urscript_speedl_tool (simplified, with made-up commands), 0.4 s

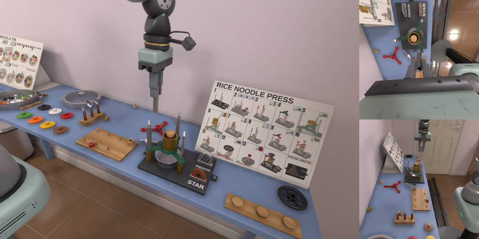R -51 205 490, 0 100 0, -35 0 -94, 15. Base. Camera 490, 5 51 86, 100 -9 0

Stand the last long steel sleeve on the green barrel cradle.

speedl(in_tool([0.217, 0.042, -0.001, -0.01, -0.01, -0.43]), a=5)
rq_move(255)
set_base([0.000, 0.000, 0.000])
